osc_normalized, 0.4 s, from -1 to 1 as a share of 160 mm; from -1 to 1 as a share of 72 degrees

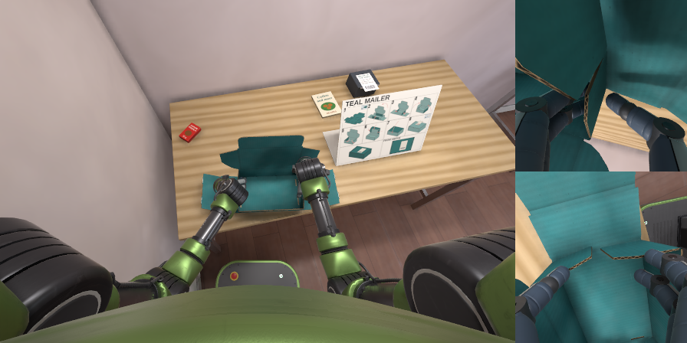R 459 -176 874, -7 -6 -100, -99 10 6, 76, tips 0 -44 146, 12 54 147, -12 44 147. L 491 88 828, 52 -26 -81, 14 96 -22, 16, tips 0 14 144, 12 -18 147, -12 -20 146. Base. Head 0 64. Camera 88 1 1747, 44 0 -90, 0 -100 0

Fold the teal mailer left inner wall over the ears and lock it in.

[0.008, -0.002, -0.004, 0.000, 0.000, 0.000, 0.08, 0.000, 0.070, -0.004, 0.000, -0.075, 0.003, 0.000, -0.035, -0.003, 0.008, -0.001, -0.006, 0.000, 0.000, 0.000, 0.71, 0.000, 0.006, 0.005, 0.000, 0.000, 0.000, 0.000, 0.010, 0.000, 0.002, 0.000, 0.000, 0.000, 0.000]
